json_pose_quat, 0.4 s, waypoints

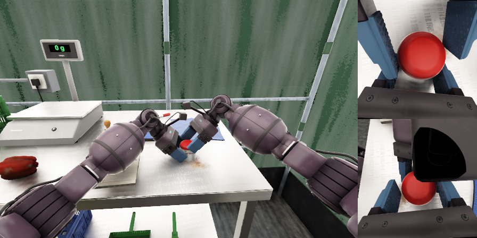R 787 -74 63, -15 68 -72, 98 22 0, 67. L 791 -51 22, -13 -72 -69, -98 18 0, 61. Camera 294 -6 365, 92 -6 -39, -6 -100 0
{"right": {"position": [0.787, -0.074, 0.063], "rotation": [0.295, -0.580, -0.723, -0.234], "gripper": 0.067}, "left": {"position": [0.791, -0.051, 0.022], "rotation": [0.304, 0.589, -0.704, 0.255], "gripper": 0.061}}

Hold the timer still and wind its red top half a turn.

{"right": {"position": [0.788, -0.074, 0.063], "gripper": 0.052}, "left": {"position": [0.791, -0.051, 0.021], "rotation": [0.303, 0.589, -0.704, 0.256], "gripper": 0.056}}
